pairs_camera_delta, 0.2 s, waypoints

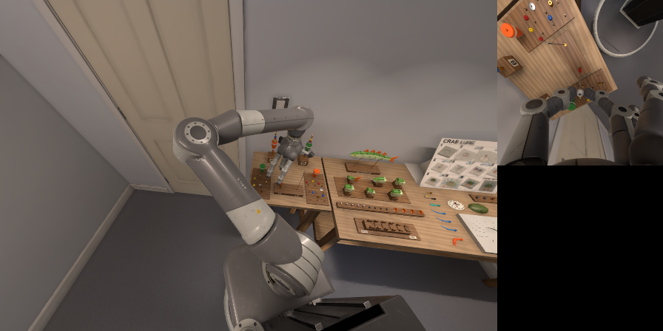R 188 1 828, 0 64 77, -66 58 -48, 11, tips 0 -18 176, 30 105 170, 0 16 178, -30 105 171. Camera 871, 0 -64 -77

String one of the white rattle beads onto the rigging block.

position x=+0 y=+1 z=+1 grip=-11 thumb thumb_x=+0 thumb_y=+4 thumb_z=-1 index index_x=+0 index_y=+0 index_z=+0 middle middle_x=+0 middle_y=-6 middle_z=-2 ring ring_x=+0 ring_y=+0 ring_z=+0
